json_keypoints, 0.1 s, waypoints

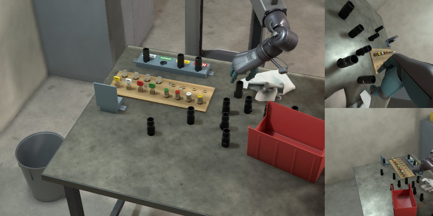R 709 229 75, -33 -19 -93, 50 -87 1, 22, tips 15 19 122, 16 76 123, 7 36 86, -9 32 78, -18 32 70. Base. Camera 2140 437 1192, -71 -25 -66, -31 95 -3
{"arm": {"points": [748.6, 252.6, 186.2, 699.1, 247.6, 75.0, 719.9, 211.3, 75.3], "thumb": [15.4, 18.8, 122.1], "index": [15.5, 75.5, 123.3], "middle": [6.6, 36.0, 86.4], "ring": [-8.5, 31.6, 78.3], "little": [-18.1, 32.2, 70.1]}, "base": [0.0, 0.0, 0.000]}

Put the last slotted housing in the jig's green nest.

{"arm": {"points": [748.5, 253.0, 182.2, 699.4, 247.0, 71.0, 719.6, 211.9, 71.4], "thumb": [15.5, 20.9, 122.1], "index": [15.5, 71.5, 123.3], "middle": [6.7, 35.4, 85.7], "ring": [-8.5, 31.5, 77.9], "little": [-17.8, 31.8, 69.6]}, "base": [-0.4, 0.1, 0.000]}
